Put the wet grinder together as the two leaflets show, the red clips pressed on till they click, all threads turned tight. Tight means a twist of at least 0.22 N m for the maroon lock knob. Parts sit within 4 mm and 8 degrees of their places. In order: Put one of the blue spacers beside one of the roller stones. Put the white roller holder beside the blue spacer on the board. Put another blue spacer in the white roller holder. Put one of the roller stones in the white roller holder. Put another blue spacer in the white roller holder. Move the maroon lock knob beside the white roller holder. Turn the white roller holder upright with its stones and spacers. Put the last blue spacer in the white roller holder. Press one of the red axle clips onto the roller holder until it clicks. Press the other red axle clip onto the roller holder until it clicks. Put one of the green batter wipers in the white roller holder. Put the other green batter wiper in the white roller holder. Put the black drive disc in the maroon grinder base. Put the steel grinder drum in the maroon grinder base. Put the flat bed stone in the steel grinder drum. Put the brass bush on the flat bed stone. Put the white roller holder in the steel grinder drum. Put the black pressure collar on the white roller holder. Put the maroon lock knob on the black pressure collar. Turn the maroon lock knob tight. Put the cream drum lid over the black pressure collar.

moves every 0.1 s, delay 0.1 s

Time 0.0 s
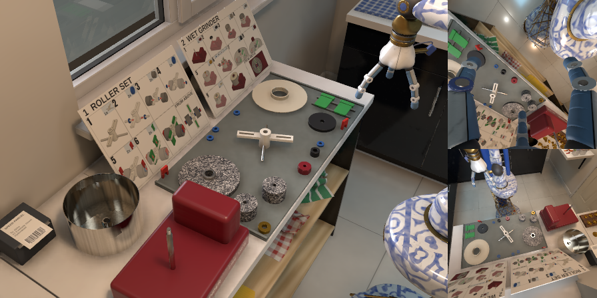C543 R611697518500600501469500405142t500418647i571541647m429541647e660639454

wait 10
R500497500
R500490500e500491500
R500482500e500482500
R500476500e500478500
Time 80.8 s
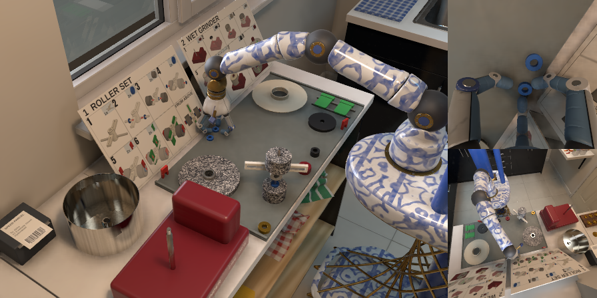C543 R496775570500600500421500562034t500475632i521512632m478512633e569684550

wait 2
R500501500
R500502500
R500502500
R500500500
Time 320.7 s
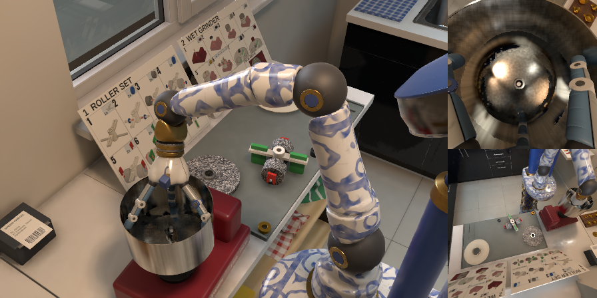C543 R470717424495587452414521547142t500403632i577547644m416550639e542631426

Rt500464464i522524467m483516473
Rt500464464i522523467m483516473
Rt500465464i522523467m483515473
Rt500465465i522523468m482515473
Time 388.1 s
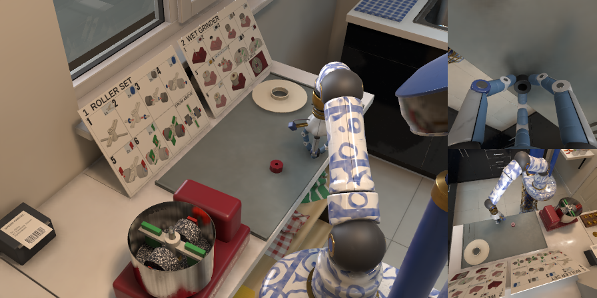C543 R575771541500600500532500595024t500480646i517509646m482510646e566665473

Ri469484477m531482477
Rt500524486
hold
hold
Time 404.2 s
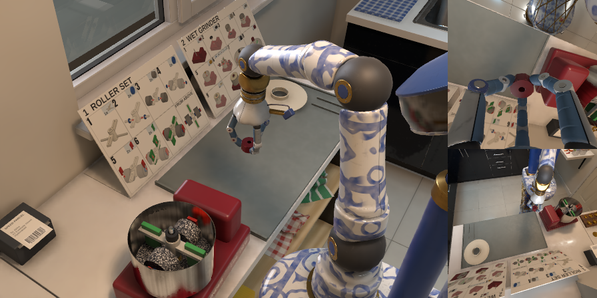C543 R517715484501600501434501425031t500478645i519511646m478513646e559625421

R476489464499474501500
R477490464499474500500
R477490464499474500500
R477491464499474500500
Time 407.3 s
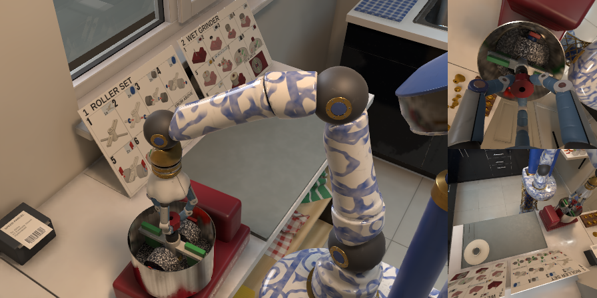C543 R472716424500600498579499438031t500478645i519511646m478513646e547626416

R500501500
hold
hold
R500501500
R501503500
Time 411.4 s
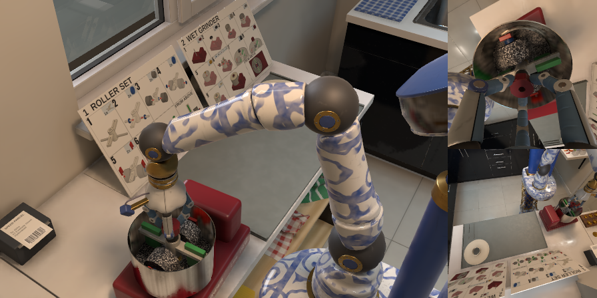C543 R471721423502600500501500600031t500477645i520511646m479513646e542626409

R501501503501557499500
R501501502500558499500
R501501502500558499500e500500501
R502501502500557499500
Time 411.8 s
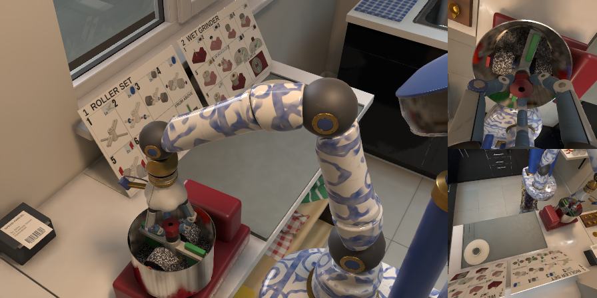C543 R471721424502600499575499566031t500477645i519511646m478512646e542626408

R501501502500542499500
R501500501500520500500t499524488i469487481
hold
hold
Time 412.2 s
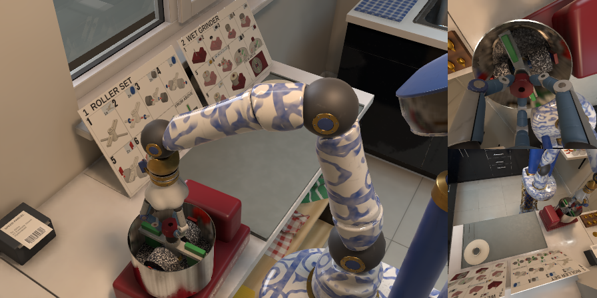C543 R471721424501600498599499511031t500477645i519511646m478512646e542626408

Rt499517492i477490488m526485484
Rt500505498i493497497m508495497
Rt500499500i501500500m500500501
Rt500499500i501501500m500501500
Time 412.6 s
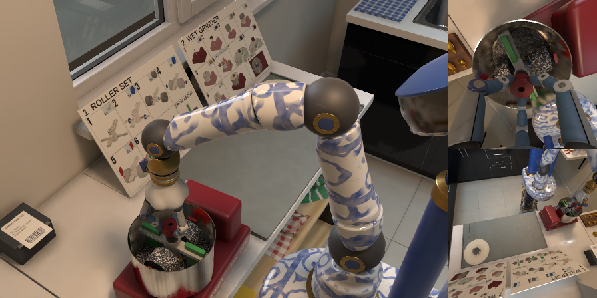C543 R471721424501600498599499511032t500477645i519511646m477512646e542626408

R500501501t500499500i501501500m500501500
Rt500498500i502501500m499501499
Rt500494500i508504500m496503499
Rt500492500i508504500m494504499
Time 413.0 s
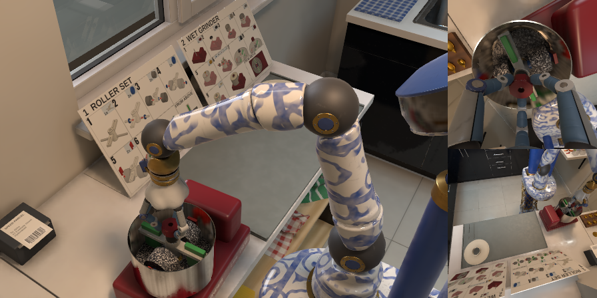C543 R471721424501600498599499512037t500474646i521512646m474514647e542626408

Rm495504500
Rt500497501m499502501
Rm501500501
Ri501501501
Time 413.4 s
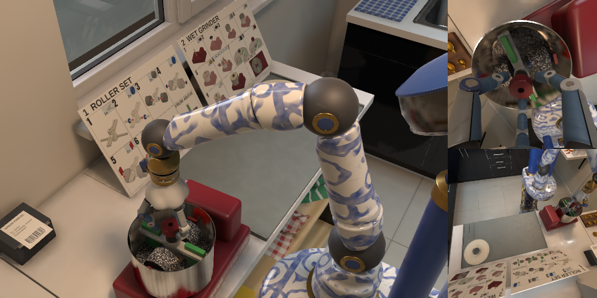C543 R471721424501600498599499512051t500466646i528516646m470518646e542626408

R500500500500495500500
R500500499500474500500
R500500499500453500500
R499500499500444500500
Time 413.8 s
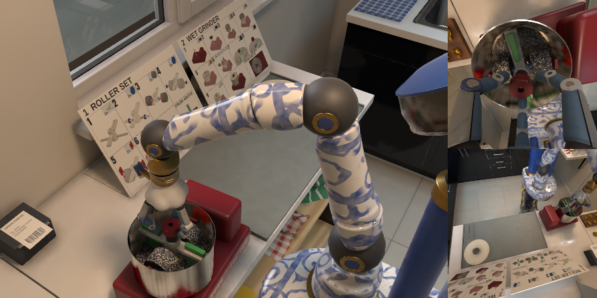C543 R471721424502600498593499537051t500466647i529517647m471517647e542626408

R499499500500442500500
R500499499499442500500
R500500499499442501500
R500500499499443501500
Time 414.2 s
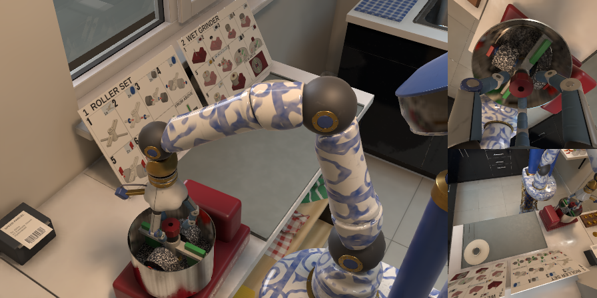C543 R471721424502600500523499597051t500466647i529517647m471517647e542626409

R501500499500442500500
R501500499500442500500
R501499499499442501500
R500499500499443501500
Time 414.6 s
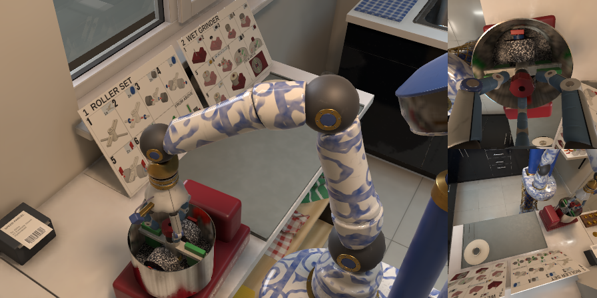C543 R471721423501600502450499587051t500466647i529517647m471517647e543626410

R500500501500442500500
R501500500500442500500
R501500500499442500500
R501500500499442501500
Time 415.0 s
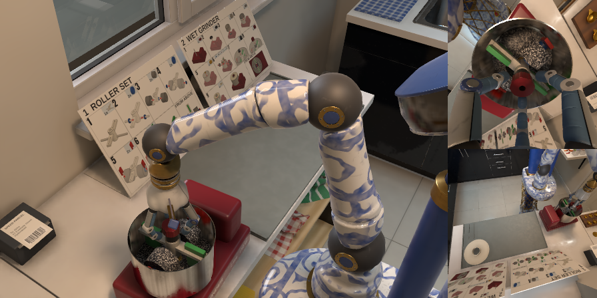C543 R471721423500600501400499508051t500466647i529517647m471517647e544626411

R500500500500442501500
R501499500500442500500
R501499501500442500500
R500500501499442501500
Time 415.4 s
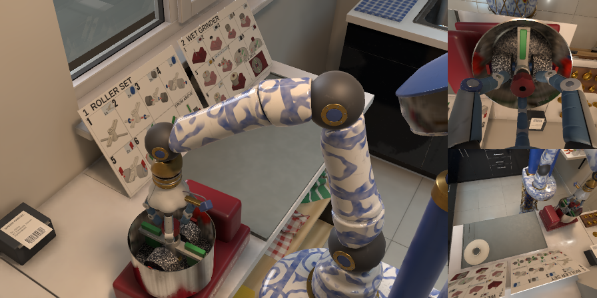C543 R471721423499600501421499438051t500466647i529517647m471517647e545626412

R500500501499442501500
R500500501500442501500
R500500500500442501500
R500500500500442501500
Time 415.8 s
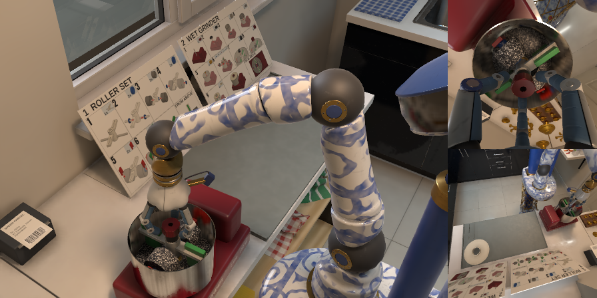C543 R471721424499600498506498400051t500466647i529517647m471517647e546626415

R500499500500442501500e500502511
R500499500500443501500
R499500500500448501500
R499500500500468500500
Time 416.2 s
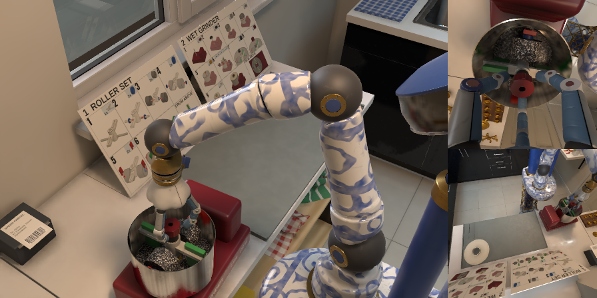C543 R471721424500600498578499437051t500466647i529517647m471517647e546627419

hold
hold
Rt500501500i499499500
R500500500500500500500t500507500i494496500m505497500
Rt500512500i489494500m510494500
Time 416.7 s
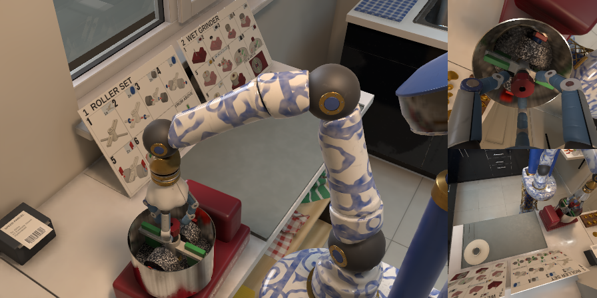C543 R471721424500600498584498445050t500467647i529517647m471517647e545627419

Rt500509500i493496500m508495500
Rt500508497i489493495m511494496
Rt500517492i478487488m522487488
Rt500525487i470482480m531482480
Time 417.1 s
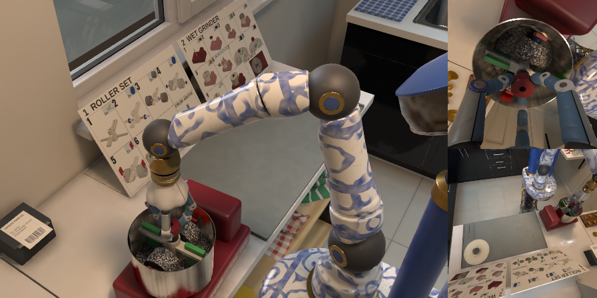C543 R471721424500600498584498445034t500476647i521512647m477513647e545627419

Rt500518492i478488488m523487487
Rt500518491i477488487m524486486
hold
hold
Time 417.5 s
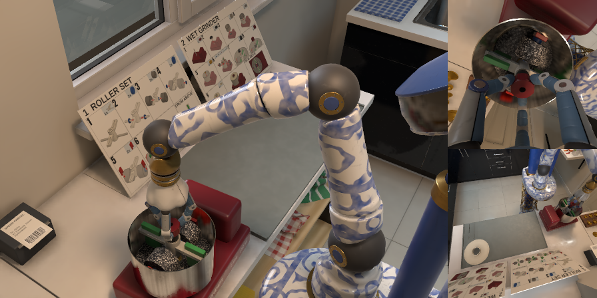C543 R471722424501600498584498445031t500477646i520511646m478513646e545627420

R501499499500515500500
R501499499500538500500
R501499499500553500500
R500499500500558499500t500520490i475488485m526484484
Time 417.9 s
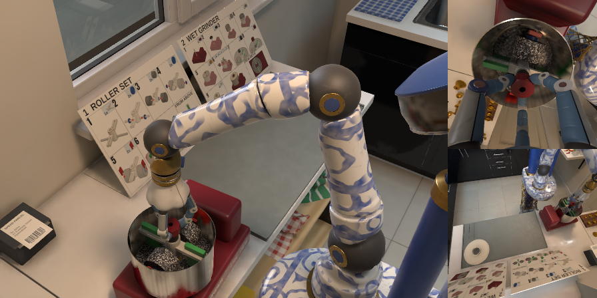C543 R471722424499600498559499419031t500477646i520511646m479513646e546627417

R500499500500558499500t500523488i471486482m529482481
R500499499500558499500t500525486i468484479m531480478
R500499499501558499500t500526486i467484478m532479477
R499499500501558499500
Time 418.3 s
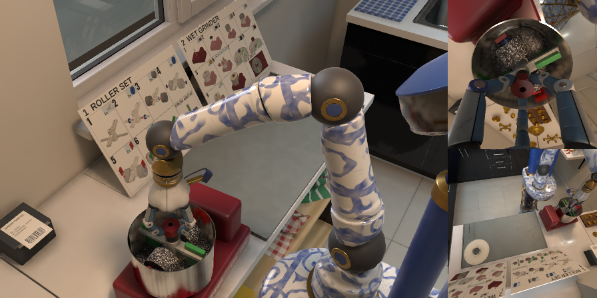C543 R472722424498600499488498401031t500477646i520511646m479513646e546626415

R499499500500558500500
R499499500500558500500
R499499501500558499500
R499499501500558499500
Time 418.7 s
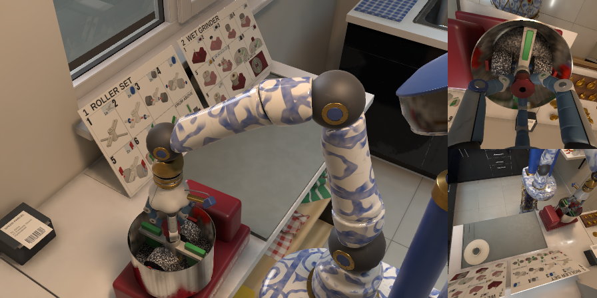C543 R472722423498600501412499453031t500478646i520511646m479513646e545626412

R499499501501559500500
R499499501501559500500
R499499502500558499500
R499499502500558499500
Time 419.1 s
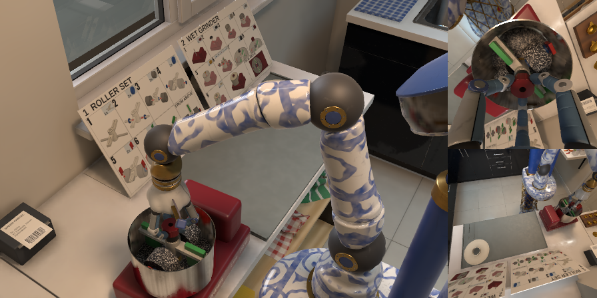C543 R471722423499600502407499537031t500477646i520510646m479513646e544626410

R499499502500558500500i466486478
R500499502500558500500
R500499502500558499500
R500499502500558499500
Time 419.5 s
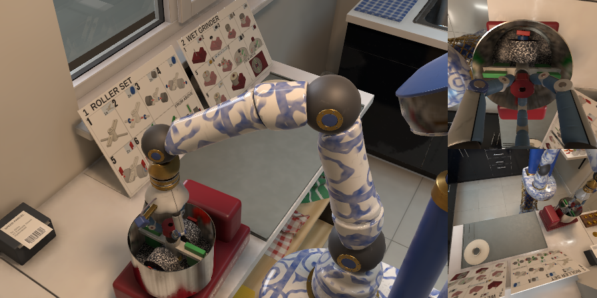C543 R471722423501600501467499594031t500477646i520511646m479512646e543626409

R501499502501559499500
R501499502501559499500
R501499502500558500500
R502499502500558500500
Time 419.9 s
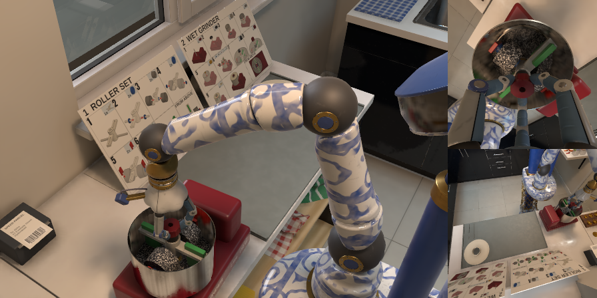C543 R471722423502600500550499586031t500477646i520511646m479512646e542626408

R502499502500558499500
R502499501500557499500e501500501
R502499501501543499500
R501499501500520500500
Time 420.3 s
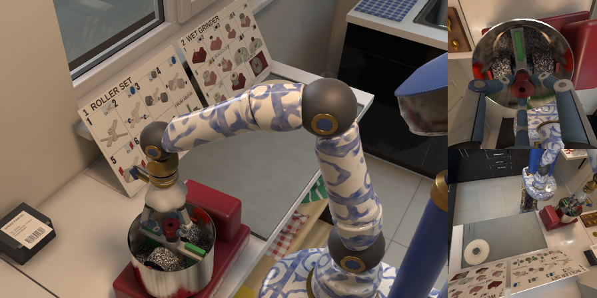C543 R471722424501600498596499529030t500477646i520511646m478512646e542626408

R501499500500505500500
Rt500523488i470488482m529481481
Rt500520490i473490485m526482484
Rt500515493i480492490m520487489
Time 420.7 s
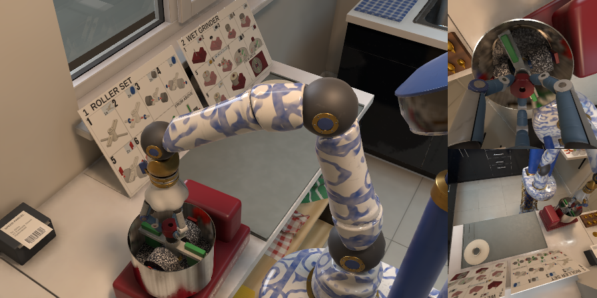C543 R471722424501600499599499512031t500477646i519511646m478512646e542626408

Rt500505499i494497498m506496498
Rt500499500i501500500m500501500
Rm500501500
Rt500499499i501501499m499501499
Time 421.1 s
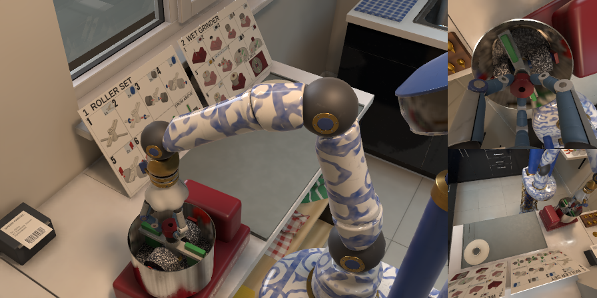C543 R471721424501600498599499512035t500475646i521511646m476512647e542626408

Rt500499499i501501499m499501499
Rt500494500i506504500m495504500
Rt500492500i508505500m494504500
Ri506504501m496503501
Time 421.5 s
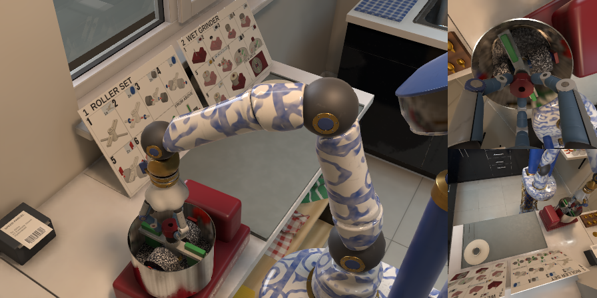C543 R471722424501600498599499512039t500472646i523513646m475514646e542626408

hold
Rt500499501
hold
R500500500500495500500
R500500500500474500500
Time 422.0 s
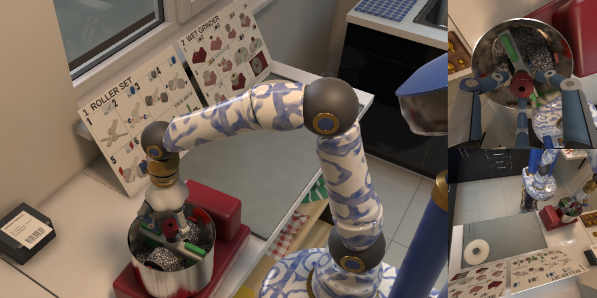C543 R471721424501600498599499512052t500466647i529517647m471517647e542626408

R500500500500453500500
R500500500500444500500
R500500500499442500500
R500499500499442500500
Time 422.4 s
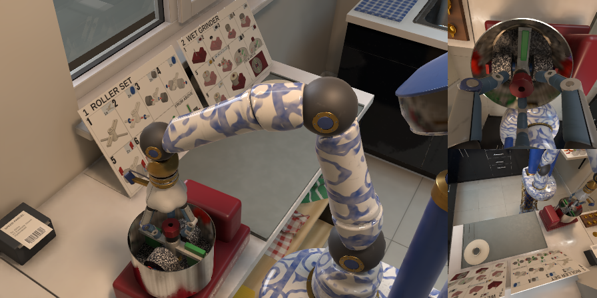C543 R471722424502600500577498564052t500466647i529517647m471517647e542626408

R501499500499442501500
R501500500500442501500
R500500500500442500500
R500500499500441500500
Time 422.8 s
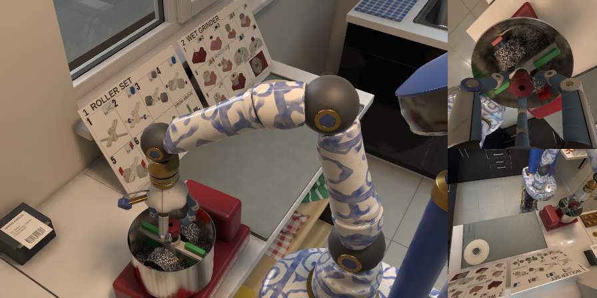C543 R471722424502600501502499600052t500466647i529517647m471517647e543626409

R500500500499442500500
R501499500499442500500
R500499500499442500500
R500500500500442501500
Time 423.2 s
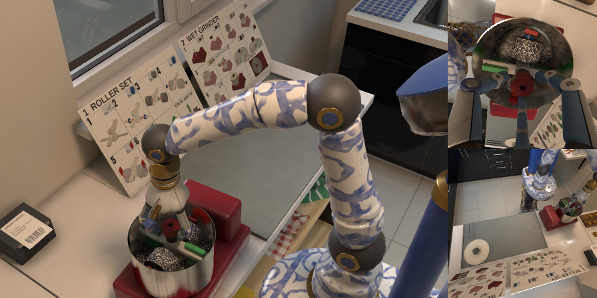C543 R471721423501600502426499567052t500466647i529517647m471517647e544626410

R500500500500442501500
R501500500500442500500
R500500501500442500500
R500500501499441500500
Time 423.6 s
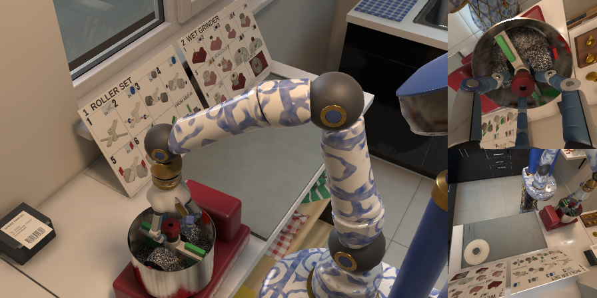C543 R471722423499600502401499488052t500466647i529517647m471517647e545626411

R500499500499442500500
R500499500500442501500
R500500500500441501500
R500500500500442501500
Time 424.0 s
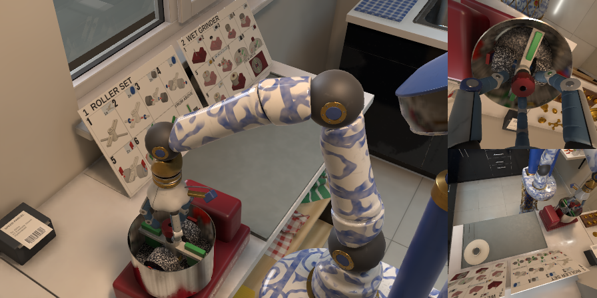C543 R471721424498600500454499411052t500466647i529517647m471517647e545626414

R500500500500442500500
R500499500500442500500
R500499500500442501500
R500500500499442501500
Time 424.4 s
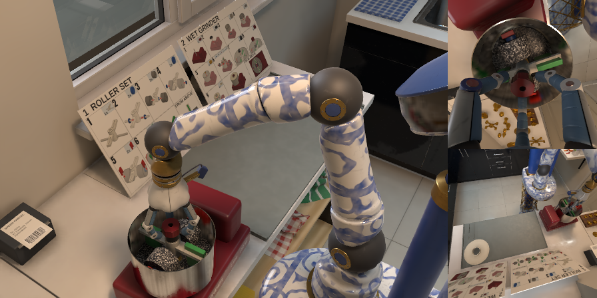C543 R471721423499600499527499404052t500466647i529517647m471517647e545626415

R500500500500447500500
R500500501500468500500
hold
hold
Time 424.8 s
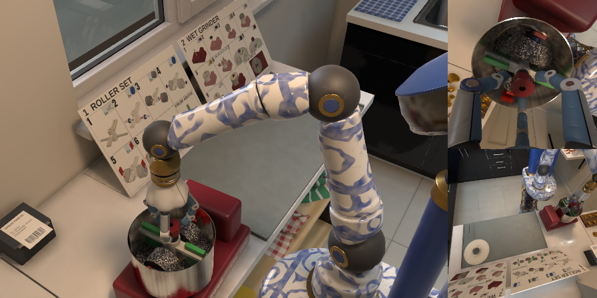C543 R471722424501600498583499444052t500466647i529517647m471517647e545627418

hold
Rt500504500i497499500m503498500
Rt500510500i492496500m508495500
Rt500513500i490494500m511494500
Rt500505498i494496498m506497498
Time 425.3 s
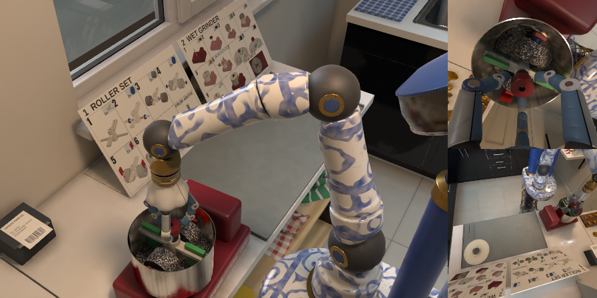C543 R471722424500600498583499445045t500470647i526516647m473515647e545627418

Rt500513494i484491492m516491492
Rt500522488i474485483m528484482
R500499500t500523489i474485484m528483482
Rt500518492i479488489m523486487
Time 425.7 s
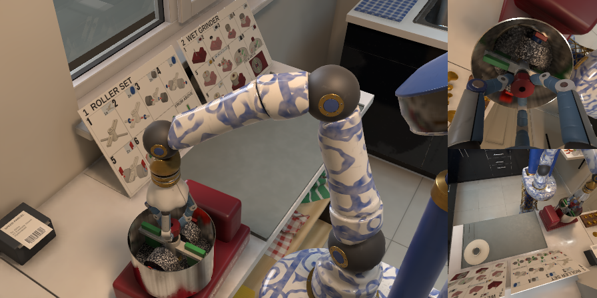C543 R471722424501600498583498445032t500476645i520511645m478512646e545627418

Rm523486487
Ri479489489
R500498499500505500500
R500499499500526500500
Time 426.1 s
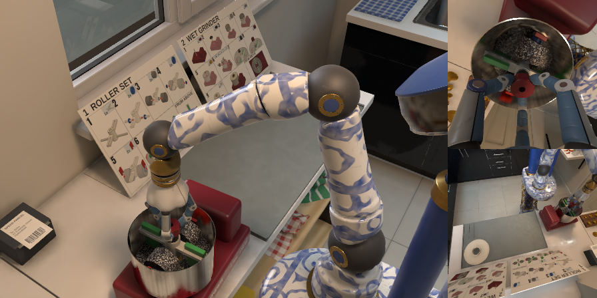C543 R471722424501600498583498445032t500476646i520511645m478512646e545627418

R500499500500546500500
R500499500500556500500t500519491i477489487m524484485
R500499500500558499500t500522489i473487484m527482482
R500499500500558499500t500524487i470486481m529480479
